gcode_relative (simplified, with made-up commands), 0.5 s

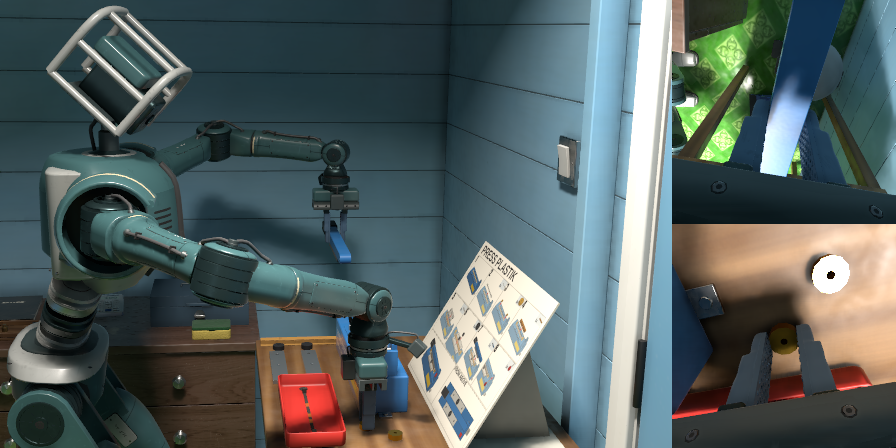R 482 -322 821, 0 0 -100, 0 -100 0, 22. L 519 406 972, 0 -1 -100, 100 -1 0, 25. Base. Camera 230 -1763 1477, 13 97 -21, 99 -13 2

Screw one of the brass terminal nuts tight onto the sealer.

T1 G91 G1 X-0.9 Y1.4 Z54.7 A0.0 B0.0 C1.5 S0.0
T2 G91 G1 X0.0 Y0.0 Z0.0 A0.0 B0.0 C0.0 S0.1
